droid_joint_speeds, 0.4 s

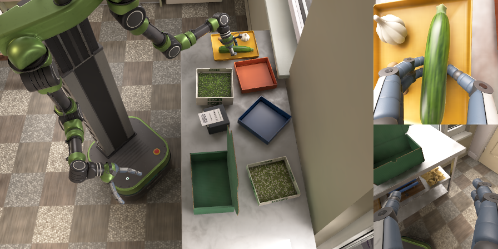R joints 27 -13 120 65 -96 40, 493 -235 162, 79 22 -58, 27 -96 0, 126, tips 0 -75 146, 12 74 147, -12 74 147. L joints 81 22 70 35 -94 44, 249 779 26, 16 42 -89, 68 -70 -21, 35, tips 0 27 144, 12 -26 146, -12 -25 146. Torso joints 658. Base. Camera 1091 -387 1634, -37 33 -87, 72 70 -5

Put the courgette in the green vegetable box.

[0.00, 0.00, 0.00, 0.00, 0.00, 0.00, 0.00, 0.000, 0.000, 0.000, 0.000, 0.000, 0.000, 0.000, 0.000, 0.000, 0.00, -0.01, 0.18, 0.01, -0.15, 0.10, 0.84, 0.000, 0.010, 0.004, 0.000, -0.007, 0.000, 0.000, -0.006, 0.000, 0.000, 0.000, 0.000, 0.000]
